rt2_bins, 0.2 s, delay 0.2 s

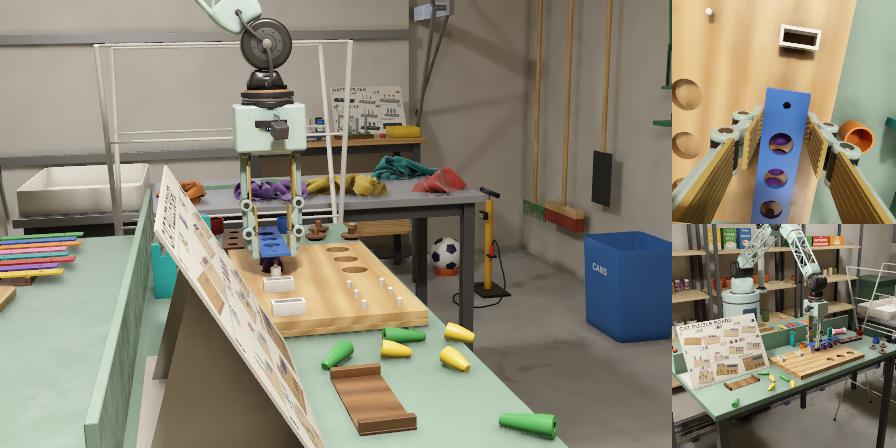R 930 -58 84, 0 -1 -100, -100 0 0, 51. Base. Camera 782 -1412 396, 18 96 -20, 98 -19 -2

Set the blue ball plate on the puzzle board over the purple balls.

0 128 127 123 129 127 128 196 128 128 128
